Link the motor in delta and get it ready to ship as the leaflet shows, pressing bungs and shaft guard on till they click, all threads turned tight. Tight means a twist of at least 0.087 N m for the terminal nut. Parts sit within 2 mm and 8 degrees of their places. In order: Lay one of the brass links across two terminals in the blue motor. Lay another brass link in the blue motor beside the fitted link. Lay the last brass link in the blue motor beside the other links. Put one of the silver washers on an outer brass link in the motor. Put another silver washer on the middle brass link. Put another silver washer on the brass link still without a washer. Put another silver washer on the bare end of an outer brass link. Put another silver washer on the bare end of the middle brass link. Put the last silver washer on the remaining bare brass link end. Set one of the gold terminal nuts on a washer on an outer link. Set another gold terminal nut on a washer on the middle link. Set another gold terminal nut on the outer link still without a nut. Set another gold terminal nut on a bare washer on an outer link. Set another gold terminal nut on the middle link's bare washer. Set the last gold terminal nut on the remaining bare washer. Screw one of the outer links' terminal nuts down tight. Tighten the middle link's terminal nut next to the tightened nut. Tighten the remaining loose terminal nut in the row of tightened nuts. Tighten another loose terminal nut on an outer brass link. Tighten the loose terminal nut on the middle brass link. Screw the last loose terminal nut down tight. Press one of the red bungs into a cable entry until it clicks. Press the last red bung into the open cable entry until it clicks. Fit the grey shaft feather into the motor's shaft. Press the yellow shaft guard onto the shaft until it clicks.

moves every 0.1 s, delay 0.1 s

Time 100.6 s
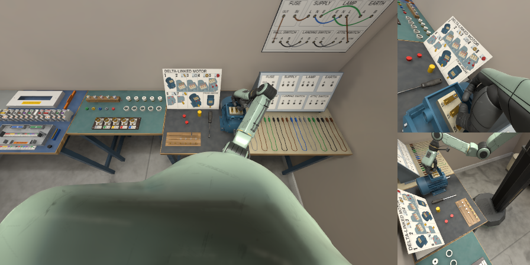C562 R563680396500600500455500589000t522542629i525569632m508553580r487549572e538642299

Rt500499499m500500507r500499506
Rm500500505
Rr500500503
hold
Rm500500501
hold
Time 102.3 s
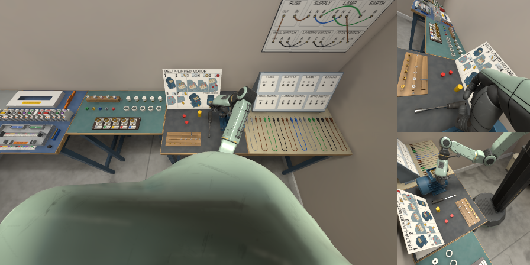C562 R529683383500600500423500564006t522538629i524575631m508552589r487548579e526650292

R455527483499485501500
R455527483499485500500
R456528483500485500500
R457528483500485501500
R456528483500485501500
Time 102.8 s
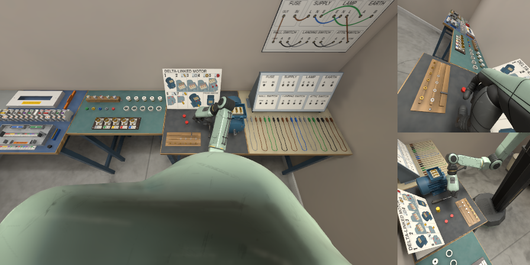C562 R505698373501600500408501539006t522538629i524575631m508552589r487548579e516655284

R456528483500485501500
R457528483500485501500
R457528483500485500500
R459526485500486500500
R464524486500487501500
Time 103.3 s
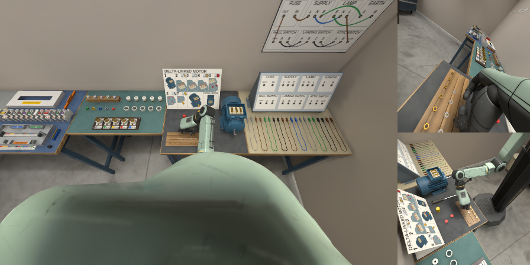C562 R480714364501600500401501511006t522538629i524575631m508552589r487548579e508658280

R476521491500492501500
R488516496500497501500
R496509499
hold
hold
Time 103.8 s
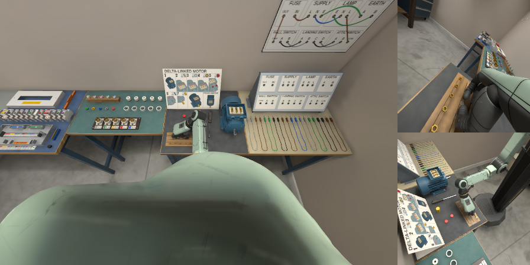C562 R471723360500600500400500500006t522538629i524575631m508552589r487548579e504658280

hold
R497503500
R494507500
R495508500
R497506501
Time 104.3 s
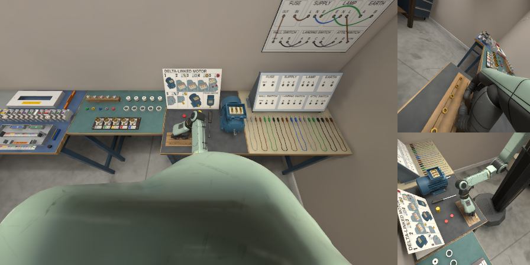C562 R470725360500600500400500501006t522538629i524575631m508552589r487548579e504658280

R499504501
R500501500
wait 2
Rt500503500i500498500
Rt500506500i500495500
hold
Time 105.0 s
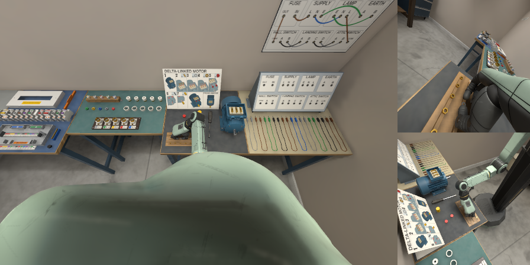C562 R469726360500600500400500501005t522539629i524574631m508552589r487548579e504657280

Ri501495500
Rt500503500i501495500
Ri501495500
Rt500500499i500499499
Rt500502497i500498497m500500497r500501497
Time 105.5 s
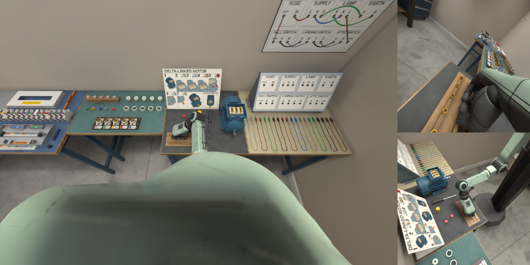C562 R469726360500600500400500501000t522544630i525568632m508552589r487548579e504657281

Ri500498498m500499496r500500496
Rt501504498i501496499
Rm500500496r500500497
Rm500500496r500500497
Rr500501497
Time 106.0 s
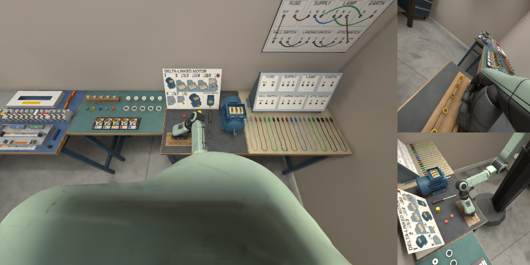C562 R469726360500600500400500501000t522543629i525568631m508551585r487548575e504657281

R500499500m500501497
R500493500
R502485501i500496498r500501499
R511478504500503500500
R523473507500507500500
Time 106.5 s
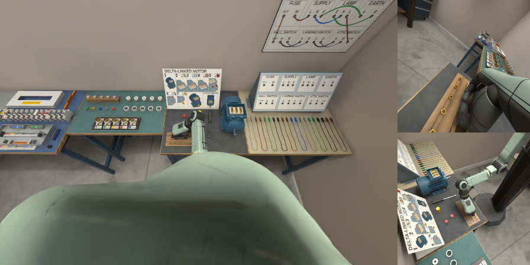C562 R470723361500600500400500501000t522543629i525568631m508553580r487550572e504658280

R533472511500510500500
R539472514500512500500
R542471515500513500500
R542471514499513500500
R541472514499513499500
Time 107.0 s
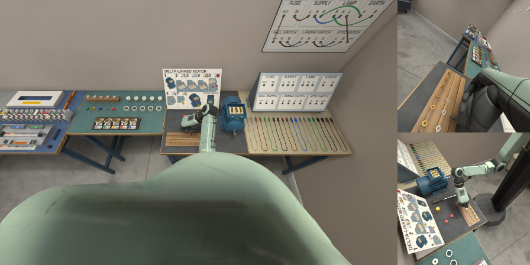C562 R487707367499600501402499520000t522543629i524568631m508553580r487550572e509657280

R541472515500513499500
R541472515500513499500
R542472515500513500500
R542472515500513500500
R542473514500513499500
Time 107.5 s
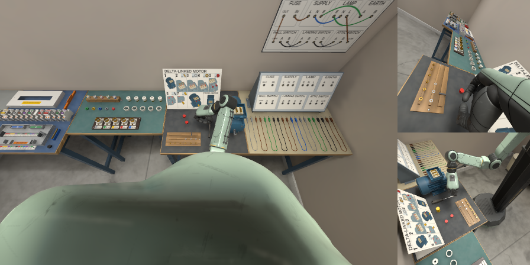C562 R511691375499600500410499544000t522543629i524568631m508553580r487550572e518655286

R543474514500513499500
R544475515500514499500
R544477516500514500500
R545479516500514500500
R546482516500514499500
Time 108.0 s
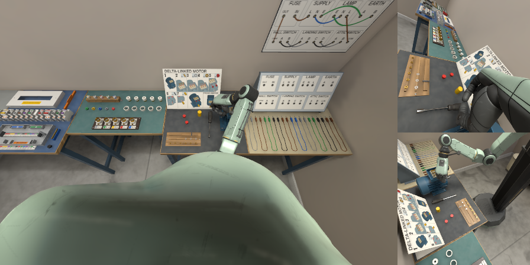C562 R535677383499600500425499566000t522543629i524568631m508553580r487550572e528649293

R547487516500515499500
R547496517500515499500
R547504516500515499500
R542510514500513500500
R534513512501510499500
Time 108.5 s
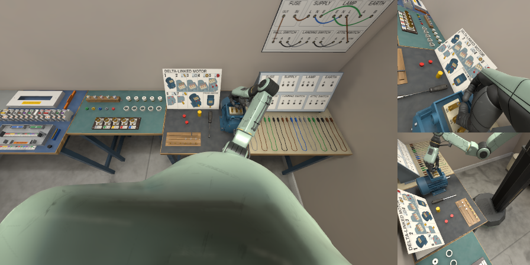C562 R561672392500600499446500584000t522543629i524568631m508553580r487550572e539641300

R519515507501506499500
R505514502
R499509500
hold
Rt500503499
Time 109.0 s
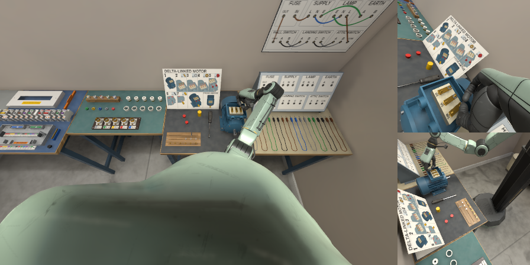C562 R570679395499600500455500589000t522543629i524568631m508553580r487550572e543639301

hold
hold
R500501500
R500502500
R500503500
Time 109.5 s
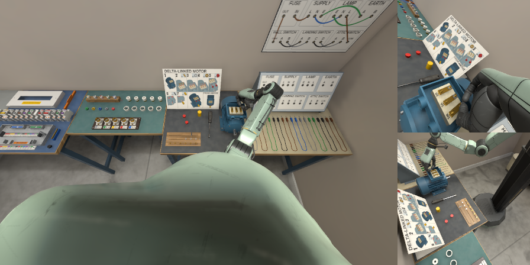C562 R570679396500600500455500589000t522543629i524568631m508553580r487550572e542639300

hold
hold
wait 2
R499499500
hold
hold
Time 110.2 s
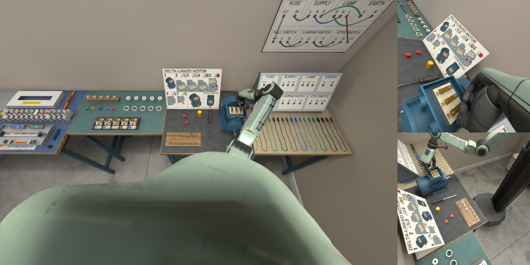C562 R570680396500600500455500589000t522543629i524568631m508553580r487550572e542639300

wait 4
Rt500502499i500498499
Rt501500500i500499500
Rt500499500i500501500
hold
Rt500498500i500502500
Rt500497500i500505500m500500503r500499504
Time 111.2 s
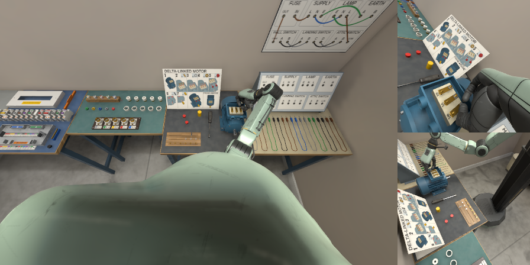C562 R570680396500600500455500589000t522542629i524568631m508553580r487550572e542639300

Ri499504500m500500506r500499506
Rt500499499m500500507r500499506
Rm500500506r500499504
Rm499500503
hold
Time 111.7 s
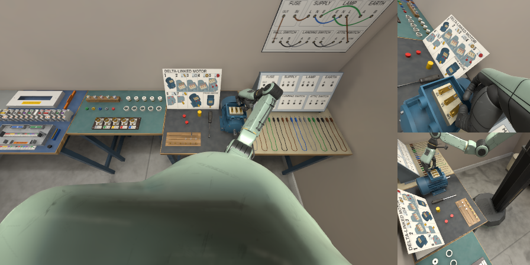C562 R570680396500600500455500589004t522540629i524573631m508552588r487549578e542639300

Rm500500501r500500501
Rm500500501
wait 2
R499492499t500499500i500502499
R495485498500499500500
R480487492500493500500
R464494486500488500500
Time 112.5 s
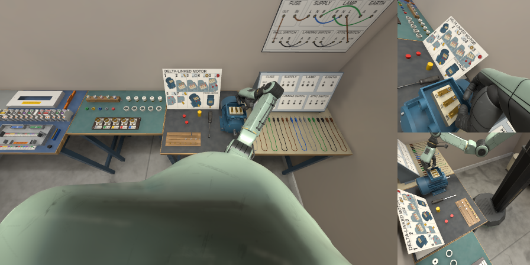C562 R569676395500600500454500589005t522539628i524574630m508552590r487548580e542639300

R455498483500485500500
R452500482499483500500
R452503481499482500500
R453505481499483501500
R453509482499483501500
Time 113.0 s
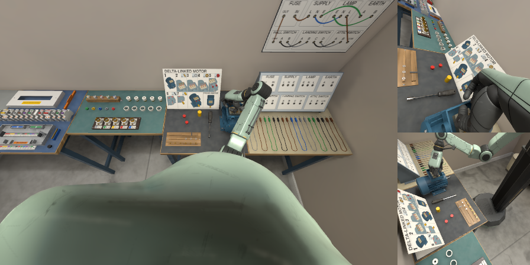C562 R546675386501600500431500572006t522539628i524575630m508552590r487548580e533646296

R453513482500483501500
R454518482500484501500
R456522483499485501500
R459525484499485501500
R461528485500486501500
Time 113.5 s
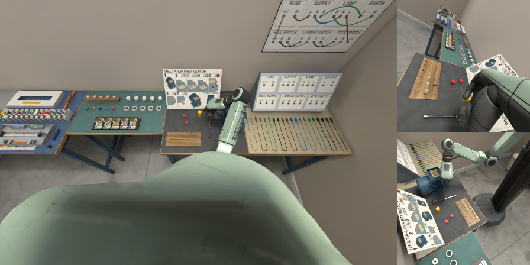C562 R521683376501600500412500548006t522539628i524575630m508552590r487548580e522652289

R462530485500487501500
R463532485500487500500
R465533486500487500500
R466534486500488501500
R466534487500488501500
